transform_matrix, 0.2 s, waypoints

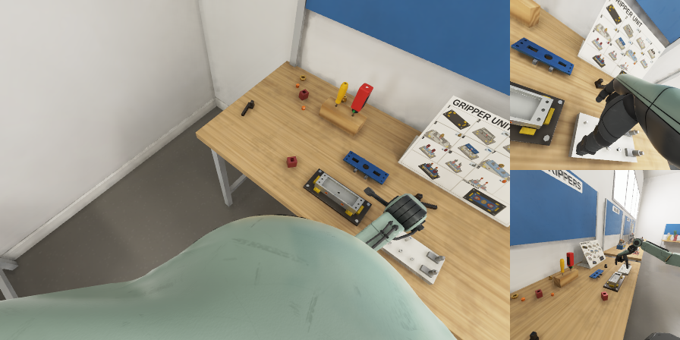R 482 -356 88, -3 -1 -100, 72 -70 -2, 69, tips 20 -6 149, 20 112 150, 8 52 90, -13 48 79. Base. Camera 95 16 887, 49 12 -86, 24 -97 0
matrix: 0.697 0.716 -0.033 0.482 0.716 -0.698 -0.008 -0.356 -0.029 -0.018 -0.999 0.088; gripper: 0.069; thumb: 0.020 -0.006 0.149; index: 0.020 0.112 0.150; middle: 0.008 0.052 0.090; ring: -0.013 0.048 0.079
base: 0.000 0.000 0.000

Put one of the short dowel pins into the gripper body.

matrix: 0.702 0.709 -0.065 0.478 0.709 -0.704 -0.025 -0.365 -0.063 -0.029 -0.998 0.086; gripper: 0.056; thumb: 0.020 0.004 0.149; index: 0.020 0.102 0.150; ring: -0.013 0.049 0.079
